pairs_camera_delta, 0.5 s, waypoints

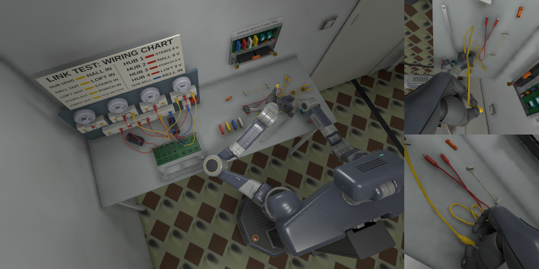R 512 -164 1618, 3 35 93, -65 -70 29, 13, tips 17 27 107, 17 67 108, 6 44 74, -10 40 66, -22 39 59. L 350 -208 1215, 32 -88 34, -27 -43 -86, 0, tips 14 -38 125, 17 -54 126, 6 -44 67, -10 -42 60, -22 -40 54. Base. Camera 1474, -3 -36 -93

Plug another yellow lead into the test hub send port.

R: position x=+0 y=+3 z=+7 rotation rx=+0.2 ry=-0.1 rz=+0.0 grip=+1 thumb thumb_x=+0 thumb_y=-1 thumb_z=+0 index index_x=+0 index_y=+0 index_z=-1 middle middle_x=+0 middle_y=+0 middle_z=+0 ring ring_x=+0 ring_y=+0 ring_z=-1 little little_x=+0 little_y=+0 little_z=+0 | L: position x=+0 y=+0 z=+0 thumb thumb_x=+1 thumb_y=-7 thumb_z=-2 index index_x=+1 index_y=+7 index_z=-2 middle middle_x=+0 middle_y=+0 middle_z=+0 ring ring_x=+0 ring_y=+0 ring_z=+0 little little_x=+0 little_y=+0 little_z=+0 | base forward=+0 left=+0 turn_left=+0.0
